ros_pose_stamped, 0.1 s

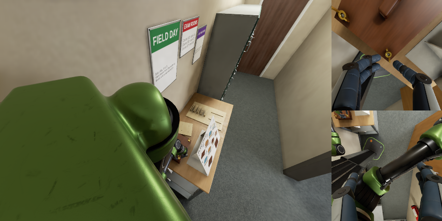R 236 -246 1627, 1 0 -100, 60 -80 1, 126, tips 0 -75 146, 12 74 147, -12 74 147. L 311 353 912, -5 2 -100, 93 -36 -6, 26, tips 0 22 145, 12 -21 147, -12 -21 147. Base. Head 66 46. Camera 66 73 1827, 28 64 -72, 91 -41 0
right_pose: {position: {x: 0.2360, y: -0.2457, z: 1.6267}, orientation: {x: 0.949, y: 0.314, z: 0.005, w: 0.002}}
right_gripper: {position: 0.1261}
right_thumb: {thumb_x: 0.0000, thumb_y: -0.0749, thumb_z: 0.1456}
right_index: {index_x: 0.0115, index_y: 0.0736, index_z: 0.1467}
right_middle: {middle_x: -0.0115, middle_y: 0.0736, middle_z: 0.1467}
left_pose: {position: {x: 0.3108, y: 0.3529, z: 0.9123}, orientation: {x: -0.825, y: -0.565, z: 0.015, w: 0.025}}
left_gripper: {position: 0.0265}
left_thumb: {thumb_x: 0.0000, thumb_y: 0.0223, thumb_z: 0.1452}
left_index: {index_x: 0.0115, index_y: -0.0214, index_z: 0.1466}
left_middle: {middle_x: -0.0115, middle_y: -0.0213, middle_z: 0.1467}
base: {forward: 0.0000, left: 0.0000, turn_left: 0.000}
head: {pan: 1.152, tilt: 0.801}

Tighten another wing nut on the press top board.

right_pose: {position: {x: 0.2358, y: -0.2457, z: 1.6267}, orientation: {x: 0.949, y: 0.314, z: 0.004, w: 0.003}}
left_pose: {position: {x: 0.3120, y: 0.3529, z: 0.9040}, orientation: {x: -0.832, y: -0.554, z: 0.015, w: 0.025}}
left_gripper: {position: 0.0185}
left_thumb: {thumb_x: 0.0000, thumb_y: 0.0182, thumb_z: 0.1452}
left_index: {index_x: 0.0115, index_y: -0.0164, index_z: 0.1466}
left_middle: {middle_x: -0.0115, middle_y: -0.0163, middle_z: 0.1467}
base: {forward: 0.0001, left: 0.0001, turn_left: 0.000}
